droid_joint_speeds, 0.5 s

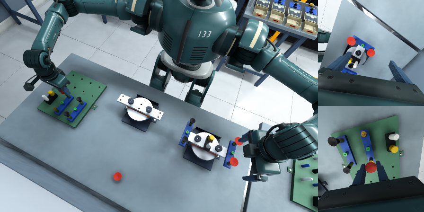R joints 81 75 -84 97 -93 88 23, 432 -426 87, -1 0 -100, 0 -100 0, 30. L joints 93 70 -76 108 -83 107 -31, 407 346 216, -1 1 -100, 94 33 -1, 110. Torso joints 401. Base. Camera 629 108 757, -44 -15 -89, -43 90 6

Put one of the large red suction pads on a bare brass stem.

[-0.04, -0.01, -0.02, -0.01, -0.02, -0.05, 0.00, 0.82, 0.00, 0.00, 0.00, 0.00, 0.00, 0.00, 0.00, 0.00, 0.000, 0.000, 0.000, 0.000]
